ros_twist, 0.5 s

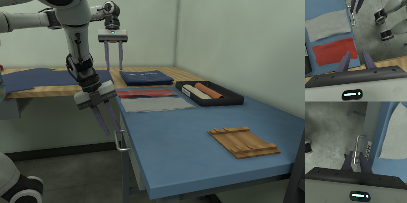R 471 -82 765, 34 -4 -94, 93 -12 34, 27. L 541 186 946, -3 -26 -97, -98 20 -2, 46. Base. Camera 354 -734 1087, 36 88 -31, 93 -37 3

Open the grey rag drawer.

right_twist: {linear: {x: 0.026, y: -0.002, z: -0.066}, angular: {x: 0.00, y: 0.00, z: 0.04}}
right_gripper: {position: 0.027}
left_twist: {linear: {x: 0.000, y: 0.006, z: 0.000}, angular: {x: 0.01, y: 0.04, z: 0.11}}
left_gripper: {position: 0.049}
cmd_vel: {linear: {x: 0.000, y: 0.000}, angular: {z: 0.000}}
